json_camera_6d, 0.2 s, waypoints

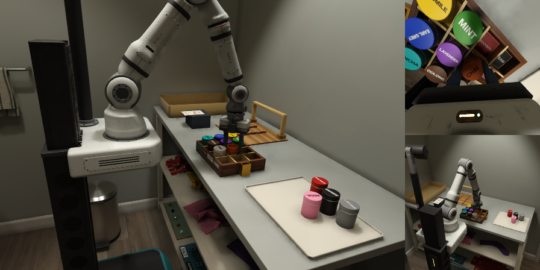R 122 51 1084, -4 93 35, 92 17 -36, 48. Base. Camera 497, 4 -93 -36
{"arm": {"position": [0.122, 0.051, 1.084], "rotation": [0.393, -0.313, 0.865, 0.919, 0.171, -0.356], "gripper": 0.048}, "base": [0.000, 0.000, 0.000]}

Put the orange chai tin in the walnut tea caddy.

{"arm": {"position": [0.121, 0.053, 1.084], "rotation": [0.399, -0.309, 0.863, 0.916, 0.180, -0.359], "gripper": 0.044}, "base": [0.000, 0.000, 0.001]}
